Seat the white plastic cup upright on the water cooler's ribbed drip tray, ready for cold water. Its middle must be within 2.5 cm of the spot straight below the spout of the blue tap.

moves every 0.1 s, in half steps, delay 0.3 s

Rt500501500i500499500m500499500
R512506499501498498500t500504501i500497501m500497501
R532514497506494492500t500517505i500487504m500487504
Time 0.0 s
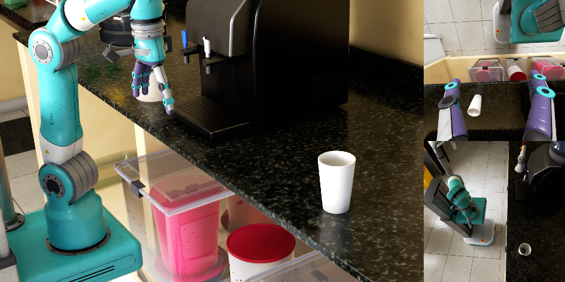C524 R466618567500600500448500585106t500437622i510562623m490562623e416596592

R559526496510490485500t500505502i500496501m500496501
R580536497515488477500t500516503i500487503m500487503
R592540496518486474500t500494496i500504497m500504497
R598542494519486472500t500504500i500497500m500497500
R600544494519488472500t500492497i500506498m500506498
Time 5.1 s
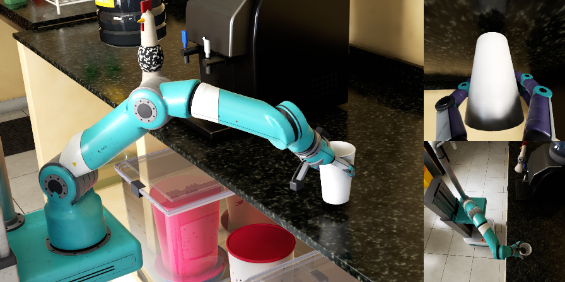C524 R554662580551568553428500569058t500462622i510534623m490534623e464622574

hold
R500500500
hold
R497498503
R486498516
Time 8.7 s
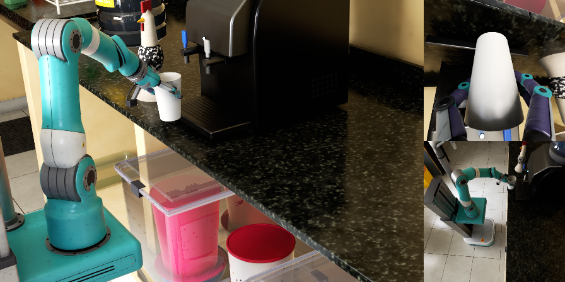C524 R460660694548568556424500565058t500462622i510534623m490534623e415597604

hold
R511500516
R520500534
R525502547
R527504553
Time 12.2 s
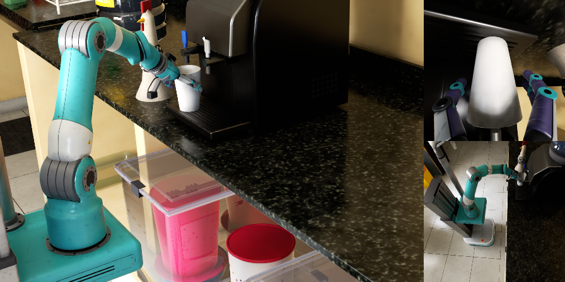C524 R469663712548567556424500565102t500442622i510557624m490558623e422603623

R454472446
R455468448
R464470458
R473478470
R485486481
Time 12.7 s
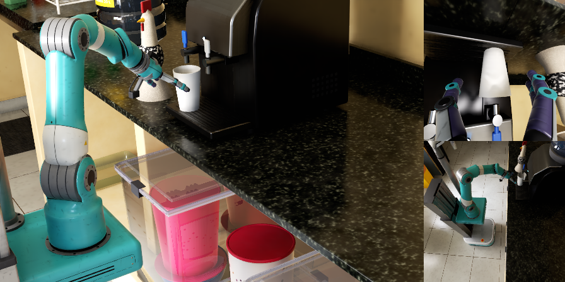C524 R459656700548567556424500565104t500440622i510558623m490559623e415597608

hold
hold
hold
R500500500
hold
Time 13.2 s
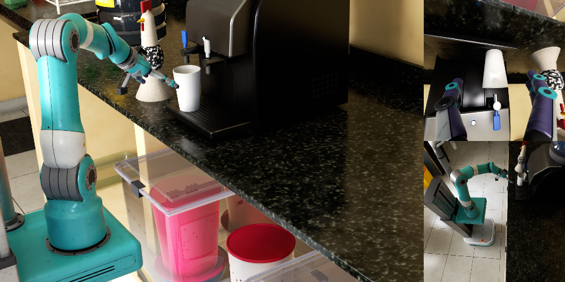C524 R455653696548567556424500565104t500440622i510558623m490559623e413596602

hold
hold
hold
hold
hold
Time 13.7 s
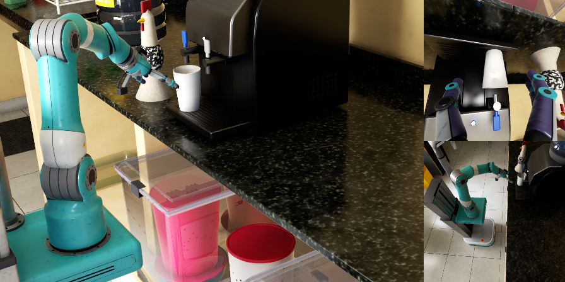C524 R455653696548568556424500565104t500440622i510558623m490559623e413596602

hold
hold
hold
hold
hold
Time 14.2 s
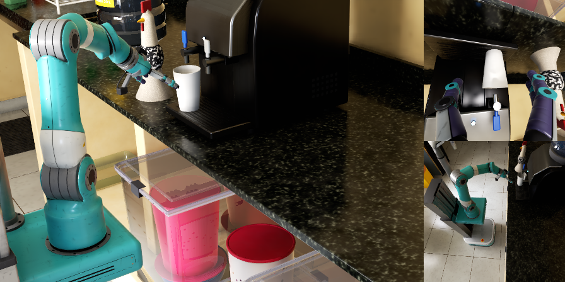C524 R455653696548568556424500565104t500440622i510558623m490559623e413596602

done
